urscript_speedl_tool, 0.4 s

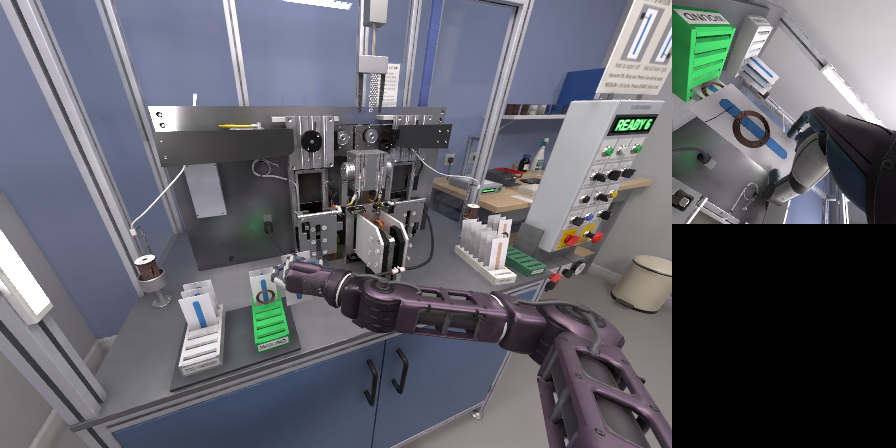R -83 284 408, -33 0 94, -94 0 -33, 32, tips 13 9 92, 13 69 92, 5 38 53, -8 36 48, -18 35 43. Base. Head -20 26. Camera 497, 0 43 90, 100 0 0

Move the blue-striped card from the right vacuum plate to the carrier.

speedl(in_tool([0.000, 0.001, 0.000, 0.00, 0.00, 0.00]), a=5)
rq_move(202)
set_thumb([0.000, 0.000, 0.000])
set_index([0.000, 0.000, 0.000])
set_middle([0.000, 0.000, 0.000])
set_ring([0.000, 0.000, 0.000])
set_little([0.000, 0.000, 0.000])
set_base([-0.011, 0.175, 0.001])
set_head([0.00, 0.00])
